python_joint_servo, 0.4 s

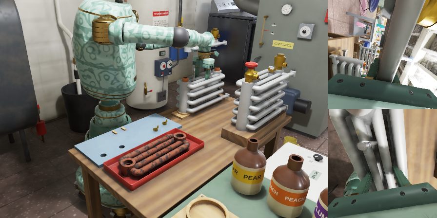R joints 96 0 -101 68 -117 96 -11, 518 41 170, -2 -1 -100, 76 -64 -1, 58. L joints 7 51 12 90 -58 56 -7, 541 417 285, 77 -64 4, -2 3 100, 23. Torso joints 296. Base. Camera 431 -1380 631, -8 91 -42, 100 9 2
right.servo_j([1.678, -0.005, -1.757, 1.181, -2.034, 1.667, -0.189])
right.gripper.move(0.058)
left.servo_j([0.115, 0.889, 0.213, 1.575, -1.010, 0.969, -0.113])
left.gripper.move(0.023)
torso.move(0.296)
base.move(0.000, 0.000, 0.000)

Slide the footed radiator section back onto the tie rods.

right.servo_j([1.779, 0.018, -1.730, 1.237, -1.990, 1.746, -0.202])
left.servo_j([0.109, 0.891, 0.226, 1.593, -1.003, 0.960, -0.105])
left.gripper.move(0.000)
